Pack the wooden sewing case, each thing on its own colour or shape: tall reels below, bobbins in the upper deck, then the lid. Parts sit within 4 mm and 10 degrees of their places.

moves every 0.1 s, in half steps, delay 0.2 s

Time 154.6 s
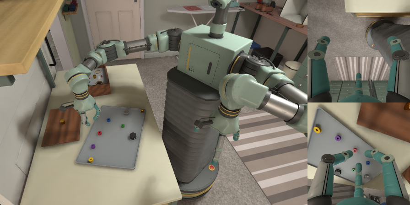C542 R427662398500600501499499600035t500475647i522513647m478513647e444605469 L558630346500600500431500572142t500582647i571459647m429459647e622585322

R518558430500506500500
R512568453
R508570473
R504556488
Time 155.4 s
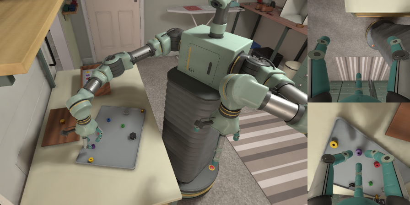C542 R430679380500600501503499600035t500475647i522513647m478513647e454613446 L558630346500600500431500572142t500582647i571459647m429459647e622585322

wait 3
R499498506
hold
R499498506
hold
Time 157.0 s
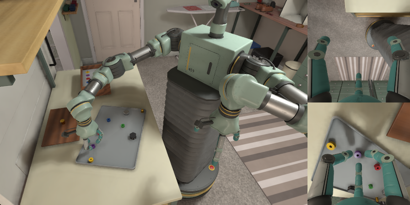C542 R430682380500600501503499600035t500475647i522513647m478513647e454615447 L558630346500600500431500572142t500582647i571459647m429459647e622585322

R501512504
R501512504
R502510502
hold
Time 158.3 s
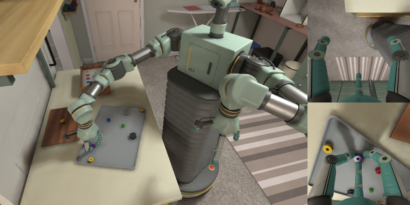C542 R430685380500600501503499600023t500481647i518510647m484509647e455617446 L558630346500600500431500572142t500582647i571459647m429459647e622585322

Rt500500499i493496499m500499499
Rt500502499i498499499m502498499
Rt500506498i494497497m507495497
Rt500511496i489494494m513492494
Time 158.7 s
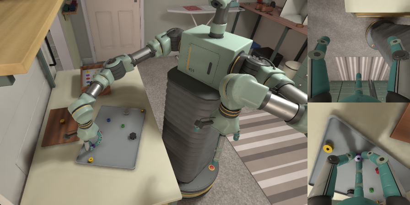C542 R430685380500600500503500600018t500483647i514508648m485509647e455618446 L558630346500600500431500572142t500582647i571459647m429459647e622585322

Rt500513494i486492492m516490491
R499498504
R499486504
R499470504
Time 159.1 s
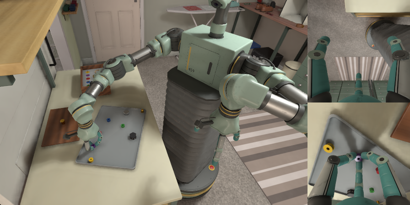C542 R431685380500600500503500600015t500485647i513508647m487509647e455618446 L558630346500600500431500572142t500582647i571459647m429459647e622585322

R499444508t500510496i489493494m513491493e492476503
R498420514t500508496i491494495m511492494e486466512
R494408527
R490408543500502500500i490495495
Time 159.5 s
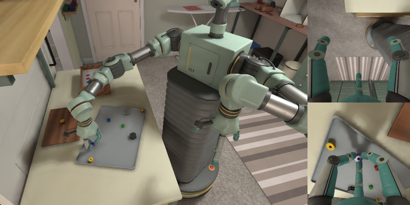C542 R430681380500600500503500600015t500485647i513507647m487509647e454616447 L558630346500600500431500572142t500582647i571459647m429459647e622585322

R483420564
R479434582500504500500
R472452603500504500500
R468468621500506500500
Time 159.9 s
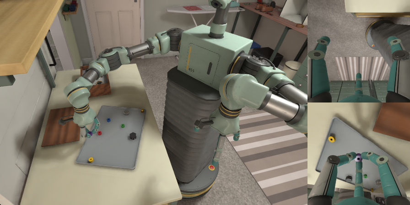C542 R428667387500600500504500600015t500485647i513507647m487509647e450609454 L558630346500600500431500572142t500582647i571459647m429459647e622585322

R464480634
R461488640500506498500
R460492644500506498500
R460494644500508498500
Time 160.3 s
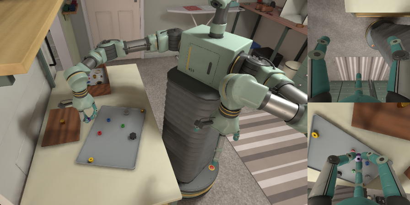C542 R423662406499600499507501600015t500485647i513508647m487509647e444606471 L558630346500600500431500572142t500582647i571459647m429459647e622585322

R460494644500508500500m510491494
R460494644502508500500
R460494644502508500500
R460494644502508500500
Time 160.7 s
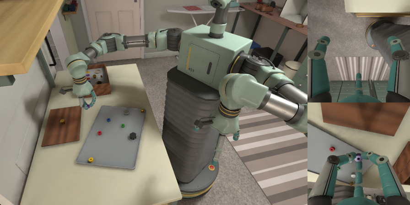C542 R416661428500600499511501599015t500484647i513508647m486508647e441605492 L558630347500600500431500572142t500582647i571459647m429459647e622585322

R460494644500508500500
R460494644500508500500
R460494644500508500500t500509496m512492493
R460494644500508500500t500510496i490494495
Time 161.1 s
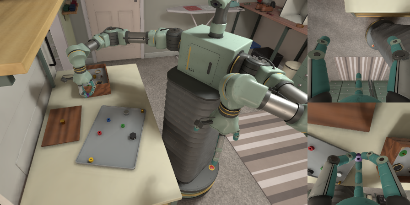C542 R410661451500600500515500599015t500484647i513508647m486508647e444603511 L558630347500600500431500572142t500582647i571459647m429459647e622585322

R460494644m512491493
R461494642500506500500m512491493
R461494642502506500500
R461494642502508500500
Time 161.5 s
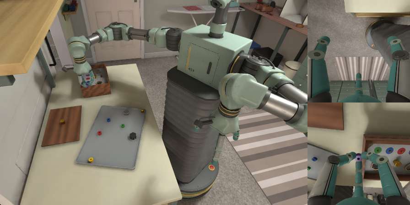C542 R403660474500600499519501598015t500484647i513507647m486508647e449601526 L558630347500600500431500572142t500582647i571459647m429459647e622585322

R461494642
R461498642500506502500
R464506634
R467514625500504500500
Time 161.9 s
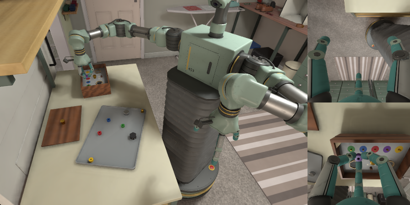C542 R396660496500600500523500597015t500484647i513507647m486508647e454600536 L558630347500600500431500572142t500582647i571459647m429459647e622585322

R477526598
R483534568
R493534537
R498526518
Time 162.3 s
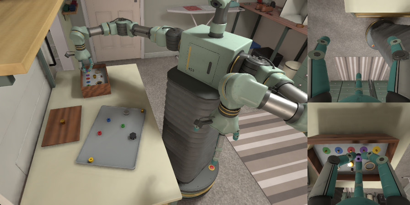C542 R391663515501600499525500597015t500484647i513507647m486508647e456599541 L558630347500600500431500572142t500582647i571459647m429459647e622585322

R501514506
R502506502500502502500
hold
hold
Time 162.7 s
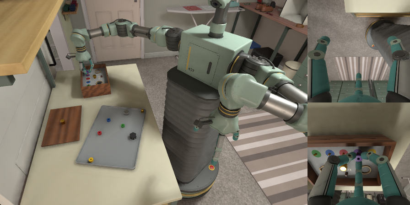C542 R390668519500600500525500597015t500484647i513507647m486508647e456601541 L558630347500600500431500572142t500582647i571459647m429459647e622585322

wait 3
R504496499
R506494497
hold
hold
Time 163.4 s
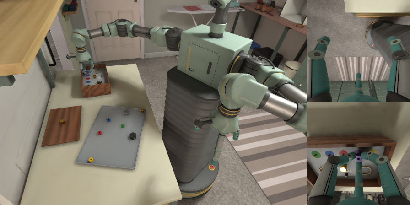C542 R390668519500600500525501597015t500484647i513507647m486508647e457601541 L558630347500600500431500572142t500582647i571459647m429459647e622585322

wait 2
R504500499t499511495
R504504497
R504508497
R504510497
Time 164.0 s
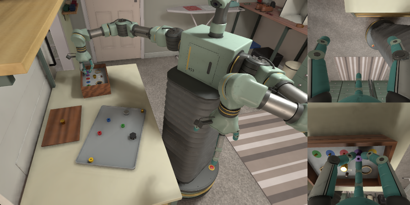C542 R390668518500600500525501597015t500484647i513507647m486508647e457601541 L558630347500600500431500572142t500582647i571459647m429459647e622585322

R504512499
R504512499
R504510501
R504510501
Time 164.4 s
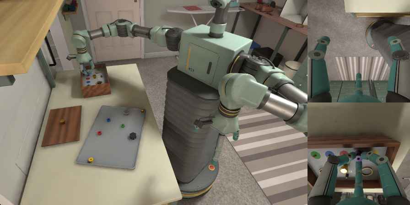C542 R390670518500600500525500597015t500485647i513507647m486508647e457601541 L558630347500600500431500572142t500582647i571459647m429459647e622585322

hold
hold
R502500498
Rt499511495m513490493
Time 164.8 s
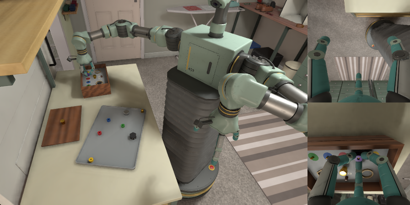C542 R390672518500600500525501597015t500485647i513507647m487508647e457602541 L558630347500600500431500572142t500582647i571459647m429459647e622585322

Rt499512494i489493494
Rt499513493i488493493m514489491
Rt499511495i490494494m512491493
Rt500504498i496497498m505496497
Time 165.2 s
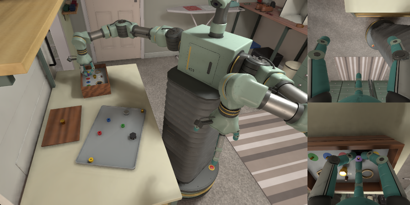C542 R390672518500600500526501597015t500485647i513507647m487508647e457602541 L558630347500600500431500572142t500582647i571459647m429459647e622585322

Rt500499500i501500500m499500500
Rt500498500i502501500m498501500
Rt500497500i503502500m497501500
Rt500496500i503502500m496502500
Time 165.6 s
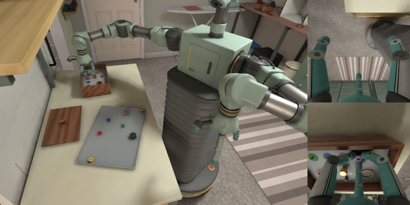C542 R390672518500600500526501597018t500483647i514508647m486509647e456602541 L558630347500600500431500572142t500582647i571459647m429459647e622585322

R504498501t500495500i505503500m495502500
Rt500495500i505503500
Rt500495500i505503500m495502500
R502496500t500493500i507504500m493504500
R502494500i506504501m494504501
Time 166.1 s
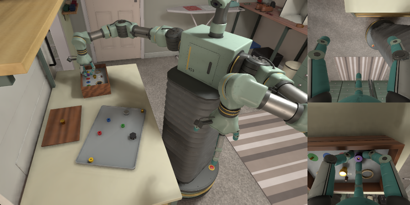C542 R390672518500600500525501597026t500479646i518510646m482510646e457602541 L558630347500600500431500572142t500582647i571459647m429459647e622585322

R502488500t500496500i504503501
R504482501t500502500i498499500m502499500
R504470501t500508498i491495497m509495497
R504460499t500501500i499499500m501499500
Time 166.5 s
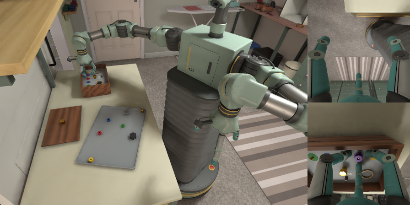C542 R390672518500600500525500597040t500472646i524514647m476514647e457602541 L558630347500600500431500572142t500582647i571459647m429459647e622585322

R508452485t500499501i501501501m499500501
R514450468
R527456437500504500500
R539462406500506500500
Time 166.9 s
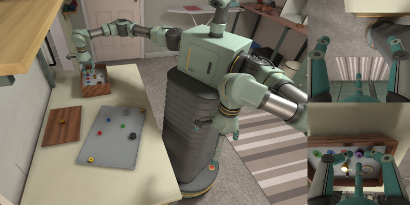C542 R390667517500600500525501597033t500475646i521512646m479512646e457600542 L558630347500600500431500572142t500582647i571459647m429459647e622585322

R548474383500510500500
R552482368500510500500
R555490362500512500500
R557494360500514500500
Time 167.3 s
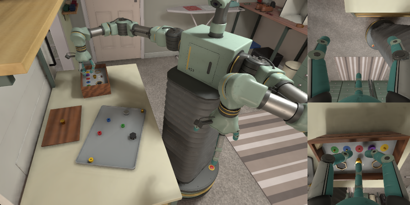C542 R395661505500600500528501596035t500474647i522513647m478512647e456599541 L558630347500600500431500572142t500582647i571459647m429459647e622585322

R557496360500516500500
R557496360500516498500
R557496360500518498500
R557496360500518500500
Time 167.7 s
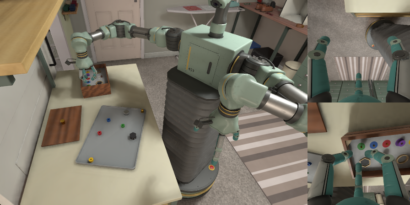C542 R403660483499600500535500594035t500474647i522513647m478512647e452601534 L558630347500600500431500572142t500582647i571459647m429459647e622585322

R557498360500518500500
R557498360498518500500
R555498360498518500500
R557496360498516500500
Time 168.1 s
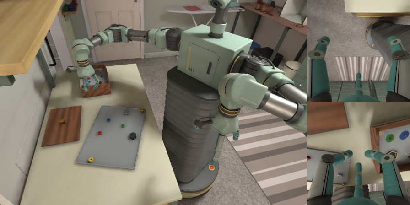C542 R412660460500600500544500590035t500474647i522513647m478512647e447603522 L558630347500600500431500572142t500582647i571459647m429459647e622585322

R557496360500516500500
R555496360500516500500
R555500362500516500500
R555502364500514500500
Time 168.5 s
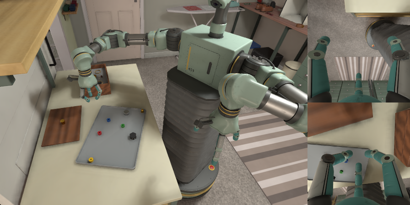C542 R420660438500600500552500585035t500474647i522513647m478512647e443606505 L558630347500600500431500572142t500582647i571459647m429459647e622585322

R551514374500512500500
R547526387500510500500
R539546408498508500500
R530560427498506500500
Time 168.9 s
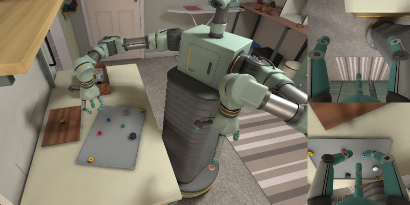C542 R428661416500600500559500581035t500474647i522513647m478512647e442608485 L558630346500600500431500572142t500582647i571459647m429459647e622585322

R521572452
R514576472
R508564487
R505546495
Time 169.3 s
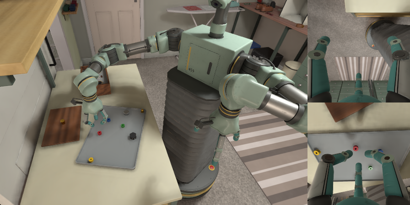C542 R434670402500600500562499578035t500474647i522513647m478512647e444613472 L558630346500600500431500572142t500582647i571459647m429459647e622585322

R502526500
hold
hold
hold
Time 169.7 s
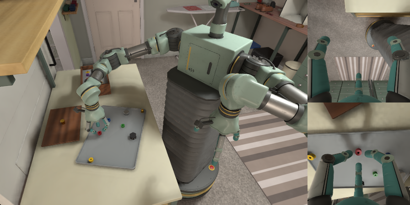C542 R434679400500600500562500578035t500474647i522513647m478512647e446619470 L558630346500600500431500572142t500582647i571459647m429459647e622585322

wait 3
R499498504
hold
R499498504
R499498504
hold
